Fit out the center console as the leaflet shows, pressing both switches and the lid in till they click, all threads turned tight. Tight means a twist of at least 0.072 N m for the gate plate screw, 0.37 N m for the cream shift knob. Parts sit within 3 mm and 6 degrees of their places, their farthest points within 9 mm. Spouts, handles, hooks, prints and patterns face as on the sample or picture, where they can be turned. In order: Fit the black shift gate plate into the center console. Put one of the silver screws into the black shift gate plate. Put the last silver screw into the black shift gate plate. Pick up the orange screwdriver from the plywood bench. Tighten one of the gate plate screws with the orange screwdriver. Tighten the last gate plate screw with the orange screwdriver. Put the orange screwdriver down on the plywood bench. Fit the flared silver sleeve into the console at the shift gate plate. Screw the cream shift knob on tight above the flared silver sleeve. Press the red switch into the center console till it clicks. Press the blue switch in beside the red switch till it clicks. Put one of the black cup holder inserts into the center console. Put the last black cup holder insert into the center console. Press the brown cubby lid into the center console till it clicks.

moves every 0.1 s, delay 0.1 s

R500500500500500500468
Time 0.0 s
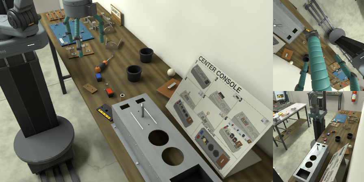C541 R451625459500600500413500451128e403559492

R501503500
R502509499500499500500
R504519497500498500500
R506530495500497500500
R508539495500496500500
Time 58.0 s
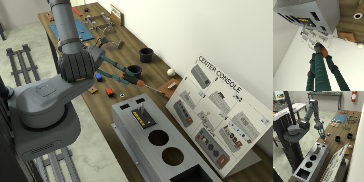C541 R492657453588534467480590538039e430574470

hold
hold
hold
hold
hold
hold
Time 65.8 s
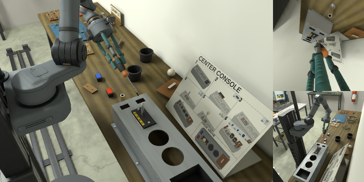C541 R482649466547556432506575566039e442562482

R514489464512525501500
R515490464512525501500
R514491468513524500500
R512491472513524499500
R511492473513524498500
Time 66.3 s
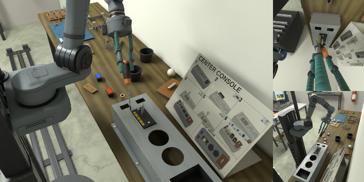C541 R490643448512575435538557573039e457553457

R511492474514524497500
R512492474514524496500
R513492472514524495500
R515491468513523494500
R518489463513522493500
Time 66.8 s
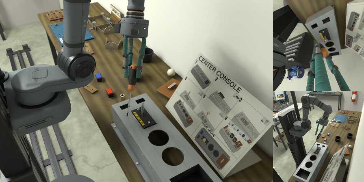C541 R497639433491590458573535559039e460549433

R519489462513522491500
R518490465513523490500
R516493472512523489500
R513496478511522488500
R509499485511522487500
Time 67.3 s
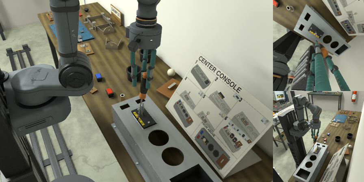C541 R506634414496599486596508527039e454548414

R506500491510520487500
R504502495507515490500
R502503499504510494500
R501502501502505497500
R500501501
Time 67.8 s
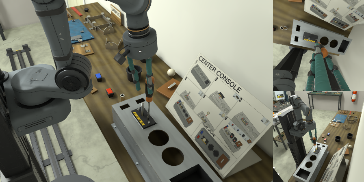C541 R509635411512599499599488498039e443548409

hold
hold
hold
hold
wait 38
R501503500
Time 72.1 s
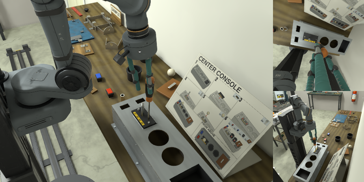C541 R509635411512599500599488498038e442548409

R501507499
R501508499
R500506500
R500505500
R500504500500502500500
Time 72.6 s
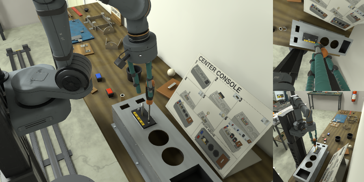C541 R509639411512599500599488498038e443548409

R500502501500512500500
R501502503500525500500
R502502505499540500500
R504502506499552500500
R505502505500557500500
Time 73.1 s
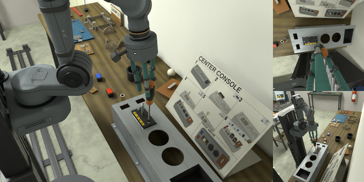C541 R510639412511599494588487453038e445548413

R506502503500557500500
R506502502500557499500
R506502501500558499500
R506502499500558499500
R507502498500558499500
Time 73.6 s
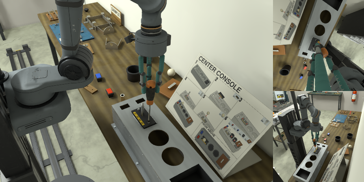C541 R513639414499599487500487401038e456548423

R506502496500557499500
R505502495500557499500
R504502495499557499500
R503502494499558500500
R502502493499558500500
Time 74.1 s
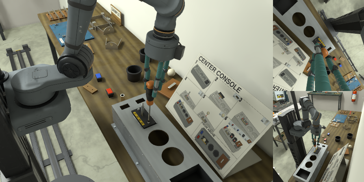C541 R516639412488599494412487454038e467551423

R500501493499558499500
R498501493499557499500
R498501494499558500500
R497502495499557500500
R496501496499556500500
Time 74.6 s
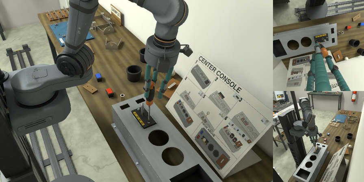C541 R515639408490599508419487557038e469552420

R495501497499557500500
R495502498499555500500
R496501499499545500500
R497501500499532501500
R499498500499517501500
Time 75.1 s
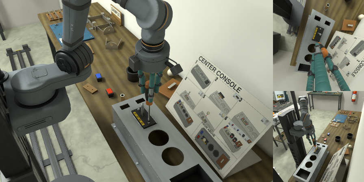C541 R512639407500599513500487599039e462550423

R500494499500504500500
R501494499500489500500
R502498500500476500500
R505500501500462500500
R507500502500451500500
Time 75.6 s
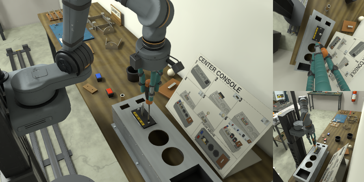C541 R513638407498599512484488598039e462550423

R506500502500446500500
R505500503500446500500
R504500505501446500500
R503500506501446500500
R502500506500446500500
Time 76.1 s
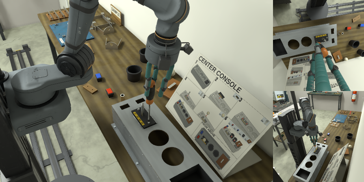C541 R516638409488599504408487537039e469552421

R501500507500446500500
R499499507501445500500
R498499506501446500500
R497500505501447500500
R496500505500446500500
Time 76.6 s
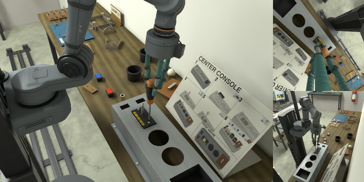C541 R516638412490599492421487440039e467551424

R494500504500446500500
R493499503500445501500
R493499501500446501500
R494500500500446501500
R494500499501446501500
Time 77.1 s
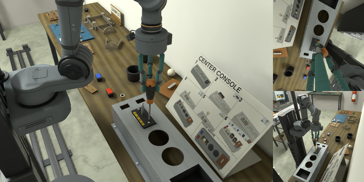C541 R513638414502599487512487402039e456548423

R494500497501446501500
R495500496500446501500
R496499495500446500500
R497499495500446500500
R497500494500448501500
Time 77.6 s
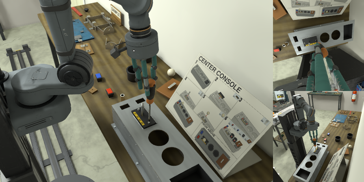C541 R510638412512599495591487461039e445548415

R499500494500457501500
R500500496500469500500
R500500499500484500500
R500500500500495500500
hold
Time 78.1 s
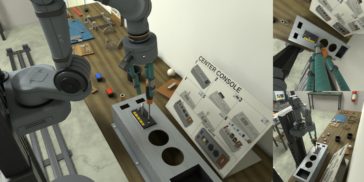C541 R509638410512599502598488518039e444548406

hold
hold
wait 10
R500501500
R500503500
R500504500
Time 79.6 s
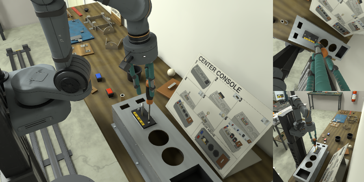C541 R510638410512599502598488518039e444548406

R500504500500502500500
R500502501500511500500
R500502502500523500500
R501501504499538500500
R502501506499550500500
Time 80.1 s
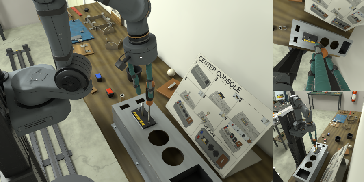C541 R509639411512599500599488493039e444548408

R503501506500554500500
R504501504500555500500
R505501503500555500500
R506501502500554500500
R506501501500554499500
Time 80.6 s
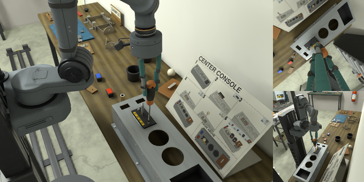C541 R512639413505599489546488412039e450548420

R505501500500555499500
R506501499500555499500
R506501498500554499500
R505501497500555499500
R505501496500555499500
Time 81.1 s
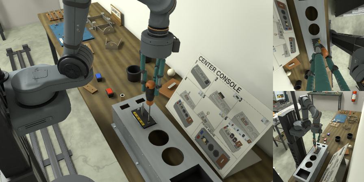C541 R515639413493599490447488416039e462549424

R504501495500555499500
R503501494500555499500
R501501494500555499500
R501501494499554499500
R499501494499554500500
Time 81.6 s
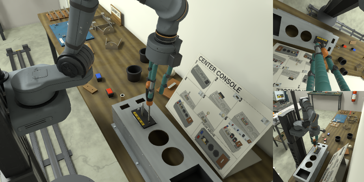C541 R516640410488599501401488504038e469551422

R498501494499554500500
R497501495499554500500
R496501496499555500500
R495501497499555500500
R495501498499552500500
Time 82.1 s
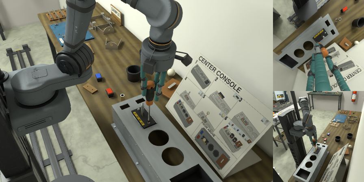C541 R514640407495599511453487587038e467551421

R497501499499542500500
R498500500499530501500
R500497500499516501500
R500494499500504500500
R501495499500489500500
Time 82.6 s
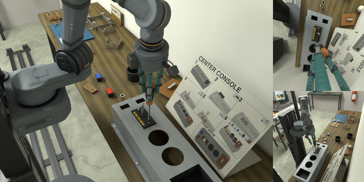C541 R513639407501599512509488599039e461550424

R502498500500476500500
R505500500500462500500
R506500502500451500500
R506500503500446500500
R505500504500446500500
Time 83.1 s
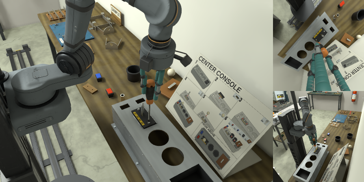C541 R514638407494599510456488589038e465551421

R504500505500446500500
R503500505501446500500
R502499506501446500500
R500499506501446499500
R499500506500446499500
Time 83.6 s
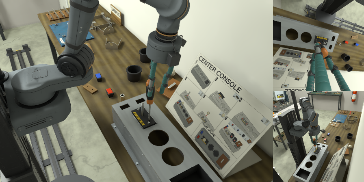C541 R516638410488599499401488497038e469551422

R497500506500446500500
R496500506500446501500
R496500504500446501500
R495499503500446500500
R494499502500446500500
